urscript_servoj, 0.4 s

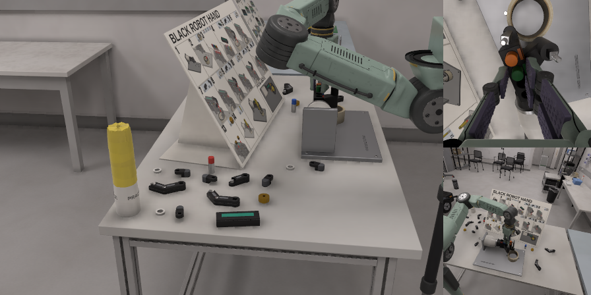R joints -8 111 75 115 65 94 -1, 464 -331 147, 0 0 -100, -94 33 0, 24. Torso joints 619. Base. Camera 503 1105 609, 16 -89 -43, -99 -17 -2
servoj([-0.1481, 1.9355, 1.3112, 2.0129, 1.1263, 1.6333, -0.0230])
rq_move(205)
set_torso([0.619])
set_base([0.000, 0.000, 0.0000])

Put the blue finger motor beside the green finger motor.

servoj([-0.1368, 1.9800, 1.2548, 1.9409, 1.0687, 1.6911, 0.0027])
